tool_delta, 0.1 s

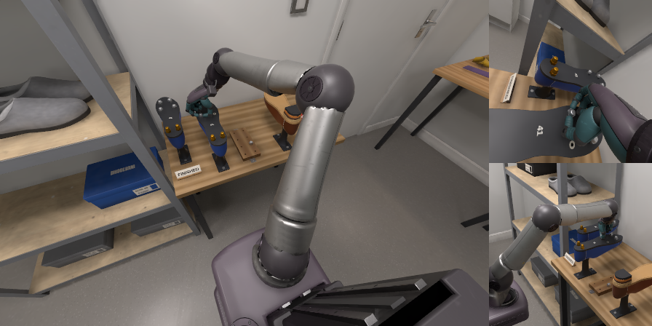R -171 458 580, 0 100 0, -99 0 11, 6, tips 18 31 107, 18 61 108, 7 43 74, -10 40 66, -22 39 59. Base. Camera 626, 0 79 61, 100 0 0

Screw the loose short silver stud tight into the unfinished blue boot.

R500500500500500500501t500498499i500499499m500500500r500500500l500500500 B500500500
